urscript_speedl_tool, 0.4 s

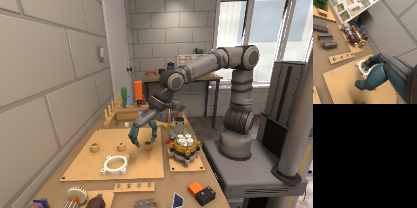R -46 284 445, 1 100 1, -92 1 -38, 39, tips 12 14 104, 20 65 105, 6 65 105. Base. Camera 383, -1 33 94, 100 3 0

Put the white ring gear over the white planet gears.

speedl(in_tool([-0.040, 0.172, 0.043, 0.00, -0.01, 0.55]), a=5)
rq_move(133)
set_thumb([0.000, 0.000, 0.000])
set_index([0.000, 0.000, 0.000])
set_middle([0.000, 0.000, 0.000])
set_base([0.000, 0.000, 0.000])
